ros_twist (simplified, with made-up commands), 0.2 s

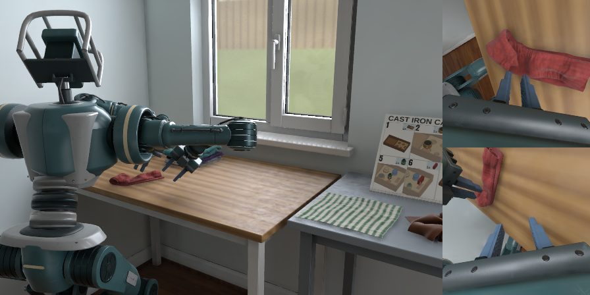R 311 -231 833, 14 69 -71, 5 -72 -69, 46. L 391 -72 824, -27 41 -87, 48 -72 -49, 18. Base. Camera -1077 -688 1291, 95 18 -24, 18 -98 -1

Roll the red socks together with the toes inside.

right_twist: {linear: {x: 0.000, y: 0.000, z: 0.000}, angular: {x: 0.00, y: 0.00, z: 0.00}}
right_gripper: {position: 0.046}
left_twist: {linear: {x: 0.014, y: 0.000, z: 0.042}, angular: {x: -0.12, y: -0.08, z: 0.00}}
left_gripper: {position: 0.018}
cmd_vel: {linear: {x: 0.000, y: 0.000}, angular: {z: 0.00}}
